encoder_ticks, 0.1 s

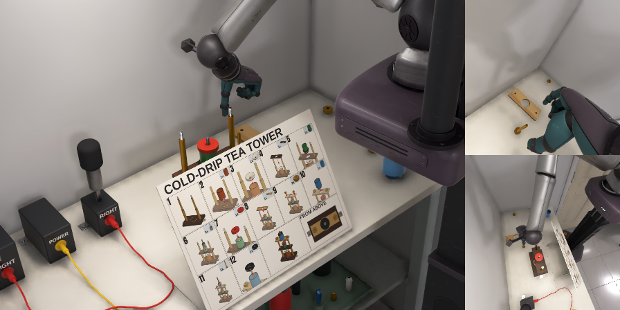R joints 15 77 38 86 85 -69 -24, 580 -11 202, 10 1 -99, 12 -99 0, 52, tips 15 1 124, 15 92 125, 7 43 74, -10 40 66, -21 39 60. Torso joints 936. Base. Camera -546 1045 1170, 60 -55 -59, -70 -71 -5
2215,2922,2475,3025,3013,1258,1781,52,15,1,124,15,92,125,7,43,74,-10,40,66,-21,39,60,936,0,0,2048

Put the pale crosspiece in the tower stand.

2242,3004,2445,2902,3033,1279,1718,51,15,2,124,15,93,125,7,43,74,-10,40,65,-21,39,60,936,0,0,2048
